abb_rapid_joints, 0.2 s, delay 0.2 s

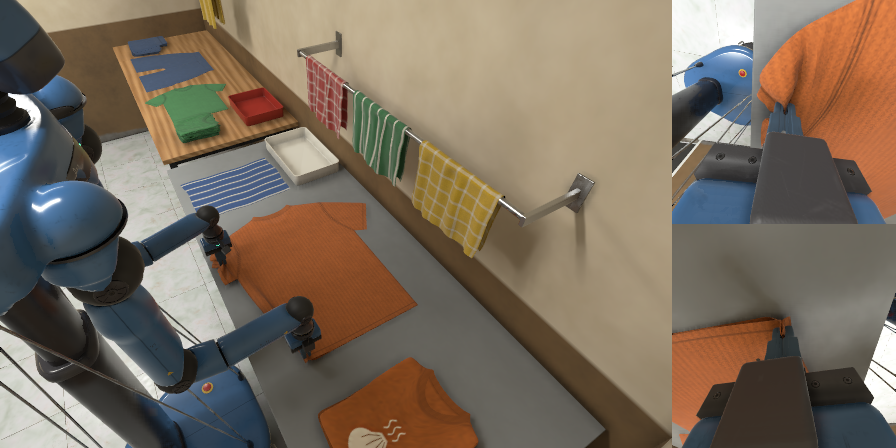R joints -1 -5 97 0 -92 93, 406 -211 31, 0 0 -100, -100 4 0, 4. L joints 14 -17 107 0 -91 74, 321 273 30, 0 0 -100, 100 -4 0, 4. Torso joints 781. Base. Camera 187 -756 1133, 38 61 -70, 85 -53 -1
T_ROB_R: MoveAbsJ [-0.8,-4.8,96.9,-0.1,-92.1,92.9], vmax, fine, tool0;
T_ROB_R: g_MoveTo 4.4;
T_ROB_L: MoveAbsJ [13.6,-16.8,107.5,0.1,-90.9,74.1], vmax, fine, tool0;
T_ROB_L: g_MoveTo 4.1;
Set_torso [780.6];
Set_base [0.0,0.0,0.0];

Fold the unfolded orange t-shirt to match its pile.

T_ROB_R: MoveAbsJ [-1.0,-9.9,101.9,0.2,-92.4,93.1], vmax, fine, tool0;
T_ROB_R: g_MoveTo 4.1;
T_ROB_L: MoveAbsJ [16.0,-22.0,111.4,0.0,-89.6,71.6], vmax, fine, tool0;
T_ROB_L: g_MoveTo 0.0;
